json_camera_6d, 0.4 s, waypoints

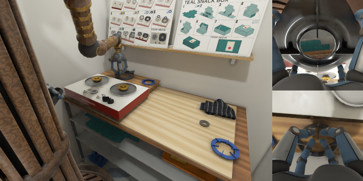R -144 -162 1217, 3 87 50, -26 -47 84, 30, tips 0 -25 179, 24 0 179, 0 24 179, -25 0 179. L -558 62 787, 13 81 57, -99 14 2, 195, tips 0 126 167, 127 0 167, 0 -127 167, -127 0 167. Base. Camera 1362, -1 -88 -47
{"right": {"position": [-0.144, -0.162, 1.217], "rotation": [-0.965, 0.158, -0.210, -0.260, -0.474, 0.841], "gripper": 0.030, "thumb": [0.000, -0.025, 0.179], "index": [0.024, 0.000, 0.179], "middle": [0.000, 0.024, 0.179], "ring": [-0.025, 0.000, 0.179]}, "left": {"position": [-0.558, 0.062, 0.787], "rotation": [0.067, 0.570, -0.819, -0.989, 0.144, 0.019], "gripper": 0.195, "thumb": [0.000, 0.126, 0.167], "index": [0.127, 0.000, 0.167], "middle": [0.000, -0.127, 0.167], "ring": [-0.127, 0.000, 0.167]}, "base": [0.000, 0.000, 0.000]}

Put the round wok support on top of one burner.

{"right": {"position": [-0.145, -0.147, 1.228], "rotation": [-0.969, 0.130, -0.212, -0.248, -0.458, 0.854], "gripper": 0.030, "thumb": [0.000, -0.024, 0.179], "index": [0.024, 0.000, 0.179], "middle": [0.000, 0.025, 0.179], "ring": [-0.025, 0.000, 0.179]}, "left": {"position": [-0.558, 0.062, 0.787], "rotation": [0.067, 0.570, -0.819, -0.990, 0.143, 0.018], "gripper": 0.195, "thumb": [-0.006, 0.084, 0.178], "index": [0.060, -0.002, 0.180], "middle": [0.001, -0.061, 0.180], "ring": [-0.065, -0.001, 0.179]}, "base": [0.000, 0.000, 0.001]}
